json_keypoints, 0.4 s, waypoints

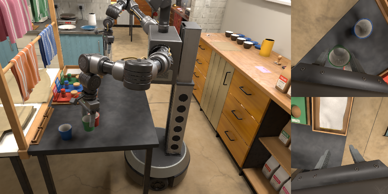R 441 -261 168, 10 1 -99, 49 -87 4, 61. L 411 514 95, 11 9 -99, 67 -74 0, 61. Base. Camera 171 1295 722, -3 -85 -52, -100 0 5
{"right": {"points": [429.2, -262.3, 287.0, 421.5, -225.9, 166.0, 461.0, -296.3, 169.3]}, "left": {"points": [398.3, 503.0, 213.6, 438.3, 483.8, 94.9, 383.6, 543.8, 94.6]}, "base": [0.0, 0.0, 0.000]}

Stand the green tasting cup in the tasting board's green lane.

{"right": {"points": [429.1, -263.0, 286.8, 421.5, -226.4, 165.8, 461.0, -296.8, 169.0]}, "left": {"points": [409.1, 451.0, 247.3, 446.5, 431.5, 128.3, 396.7, 491.9, 128.5]}, "base": [-0.1, 0.0, 0.000]}
